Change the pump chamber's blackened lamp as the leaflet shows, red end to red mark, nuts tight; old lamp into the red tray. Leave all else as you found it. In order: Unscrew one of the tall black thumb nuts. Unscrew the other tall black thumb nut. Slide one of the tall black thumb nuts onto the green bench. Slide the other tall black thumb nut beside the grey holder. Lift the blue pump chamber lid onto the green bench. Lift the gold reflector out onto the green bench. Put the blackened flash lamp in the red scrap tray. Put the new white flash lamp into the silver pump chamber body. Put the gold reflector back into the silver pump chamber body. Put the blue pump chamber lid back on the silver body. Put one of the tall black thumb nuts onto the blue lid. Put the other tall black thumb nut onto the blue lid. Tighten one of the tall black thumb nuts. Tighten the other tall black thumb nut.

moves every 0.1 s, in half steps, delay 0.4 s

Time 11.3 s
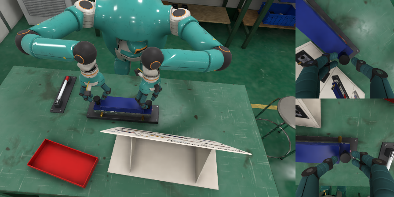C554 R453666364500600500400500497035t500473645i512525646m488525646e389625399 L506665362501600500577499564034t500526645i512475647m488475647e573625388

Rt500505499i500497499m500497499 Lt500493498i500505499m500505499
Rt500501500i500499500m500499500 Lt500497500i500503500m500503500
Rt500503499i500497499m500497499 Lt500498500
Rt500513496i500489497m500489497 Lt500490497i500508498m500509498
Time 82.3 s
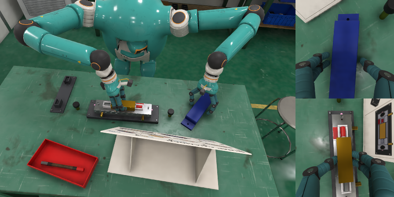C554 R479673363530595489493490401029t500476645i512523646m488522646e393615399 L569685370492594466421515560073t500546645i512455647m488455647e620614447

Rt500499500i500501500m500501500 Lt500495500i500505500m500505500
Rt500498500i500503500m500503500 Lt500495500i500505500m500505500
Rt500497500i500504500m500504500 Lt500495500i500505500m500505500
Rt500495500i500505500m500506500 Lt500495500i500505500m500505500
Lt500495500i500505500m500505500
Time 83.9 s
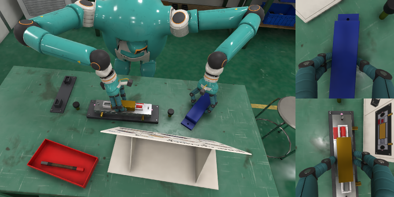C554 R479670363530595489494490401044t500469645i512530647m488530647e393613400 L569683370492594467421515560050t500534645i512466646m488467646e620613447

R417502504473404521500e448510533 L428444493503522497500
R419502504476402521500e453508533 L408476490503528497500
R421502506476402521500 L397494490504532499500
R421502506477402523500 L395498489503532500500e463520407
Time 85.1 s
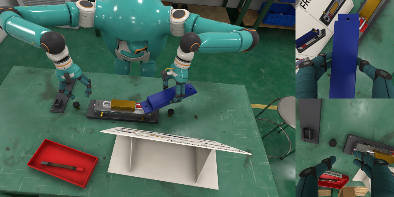C554 R431662365515598486590493544042t500470645i512529647m488529647e364615422 L522660366480595477460514591050t500534645i512466646m488467646e599621406

L400500490499532504500
L404502492497530506500
L426514494497522503500
L463530497499510501500
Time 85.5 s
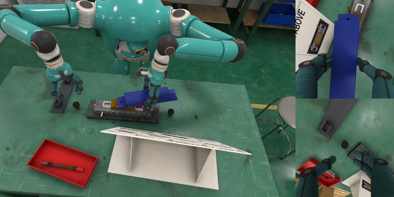C554 R426662366513598486578499563042t500470645i512529647m488529647e363616424 L498660364474595482484514598050t500534645i512466646m488467646e581623392

R501500501 L489530497499504501500
L500514500
hold
hold
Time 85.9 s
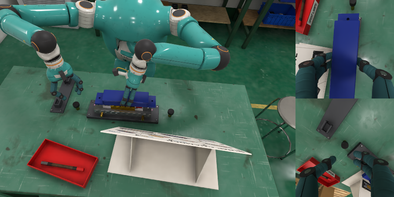C554 R426662366513598486578499563042t500470645i512529647m488529647e363616424 L479663363469594487503515599050t500534645i512466646m488467646e569626386

L500498500
L500500500
L499502501
L499504501
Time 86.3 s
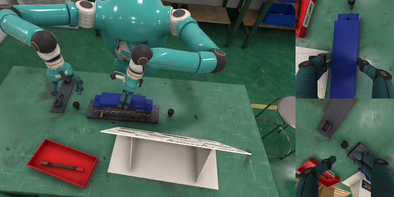C554 R426662366513598486578499563042t500470645i512529647m488529647e363616424 L479666363469594487504515599050t500534645i512466646m488467646e569627386

L499504501501500499500
L499504501
L500506500
L501508501
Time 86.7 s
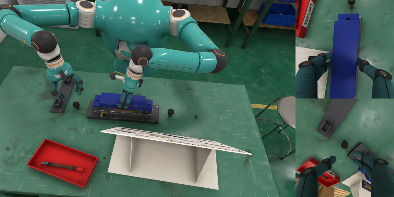C554 R426662366513598486578499563042t500470645i512529647m488529647e363616424 L479667363469594487504515599050t500534645i512466646m488467646e569628386

L501510501
L500508500
L500508500
L500508500
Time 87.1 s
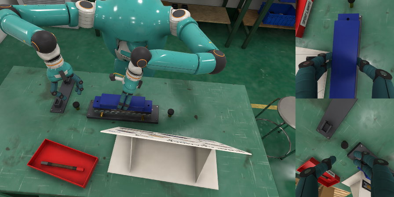C554 R426662366513598486578499563042t500470645i512529647m488529647e363616424 L479668363469594487504515599050t500534645i512466646m488467646e568628386

L500508500
L500508500
L501508501
hold
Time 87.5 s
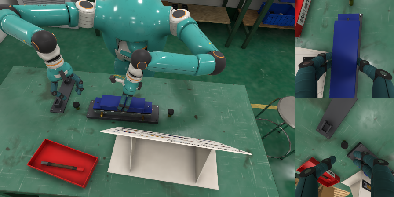C554 R426662366513598486578499563042t500470645i512529647m488529647e363616424 L479671363469594487504515599050t500534645i512466646m488467646e569630386

hold
L499502501t500483496i500514497m500514497
Lt500497500i500502500m500502500
Lt500501500i500499500m500499500
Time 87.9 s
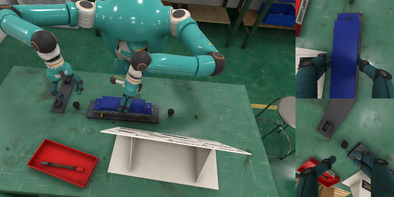C554 R426662366513598486578499563042t500470645i512529647m488529647e363616424 L479673363469594487504515599050t500534645i512466646m488467647e569631386

Lt500502500i500498500m500498500
Lt500503500i500497500m500497500
L500502500t500506500i500495500m500494500
Lt500507500i500494500m500494500
Lt500505500i500496500m500496500
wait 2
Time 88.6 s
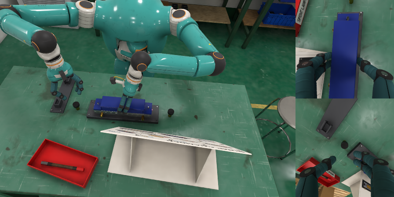C554 R426662366513598486578499563042t500470645i512529647m488529647e363616424 L479673363469594487504515599059t500538645i512462647m488462647e569631386

L500486500
L500454500
L510434499506488500500t500493500i500507500m500507500e499456504
L537444497516458499500t500488500i500512500m500512500e516460510
L559468497524432499500t500488500i500512500m500511500e530474513
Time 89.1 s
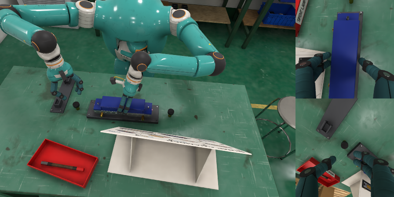C554 R426662366513598486578499563042t500470645i512529647m488529647e363616424 L479673363469594487504515599067t500543645i512458647m488458647e569631386

L569488496527418499500t500494499i500504499m500504499e537486517
L574496494527414496500t500499500i500502500m500502500e540484520
L575502496525412494500t500494499i500505499m500505499
L575502496521410493500t500499500i500501500m500501500
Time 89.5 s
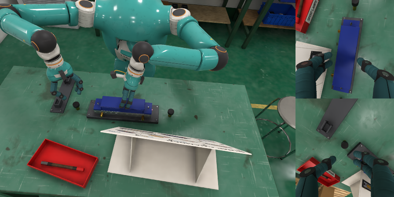C554 R426662366513598486578499563042t500470645i512529647m488529647e363616424 L484661363472595489482507598052t500535645i512466647m488466647e572623388

L575502496520410491500t500495499i500504499m500504499
L576500494518410493500t500502501i500500501m500500501
L575502496517410491500
R500504500503500503500 L575502496514410489500i500499501
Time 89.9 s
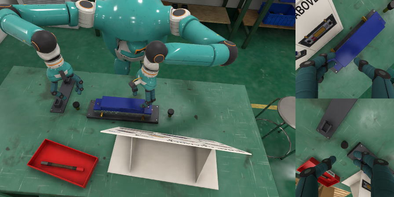C554 R426662366513598485578499563042t500470645i512529647m488529647e363615424 L501661362481598493425491566040t500529645i512471646m488471646e581620392

R501514499510500510500 L574502494511408489500e531486525
R503524497517500517500 L568512494507416490500e525486523
R503528497518500518500 L551536497506440492500
R500524497516500516500 L530546499503464494500
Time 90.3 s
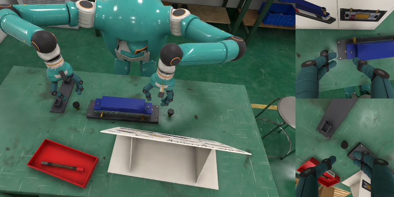C554 R426662366513598486578499563042t500470645i512529647m488529647e363615424 L518661361491600497400491502041t500530645i512471647m488471647e588619397

L513528499501484496500
R500502500
L499498501500500500500
hold
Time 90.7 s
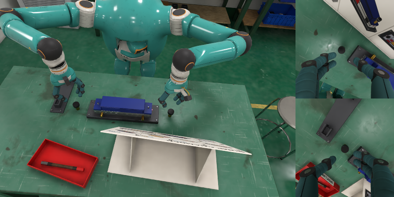C554 R426668366502600498578500562042t500470645i512529647m488529647e369617416 L531666360499600500414499449041t500530646i512471647m488471647e594619401

R500508500m500499500 L500508500t500499500i500501500m500502500
R500528500t500504499i500497499m500496499 L500526500t500495499i500504499m500505499
R499540501t500501500i500499500m500499500 L499538501t500499500i500501500m500502500
R500538503t500504499i500496499m500496499 L499538501t500494499i500505499m500505499
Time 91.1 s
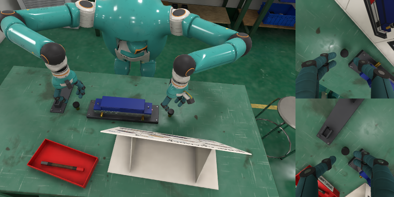C554 R426668366500600500578500563042t500470645i512529647m488529647e370617415 L532668360500600501416500446041t500530646i512471647m488471647e594619401

R501534501t500500501i500499501m500499501 L500534500t500499500i500501500m500501500
R500530500t500502500i500498500m500498500 L500532500m500499500
R500524500t500500501 L500524500t500495500i500505500m500505500
R500512500t500508500i500491500m500491500 L500512500t500490500i500511500m500510500
